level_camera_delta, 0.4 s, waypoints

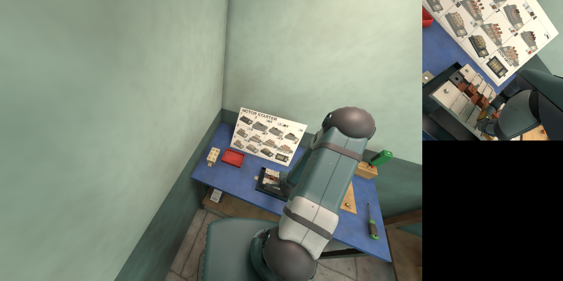R 385 845 364, 10 99 -1, 42 -3 91, 4, tips 15 33 125, 16 59 126, 7 45 63. Base. Camera 956, 0 78 62, 100 0 0

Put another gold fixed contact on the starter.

R497504500500500500497t501509497i501492497m500500500 B500500500
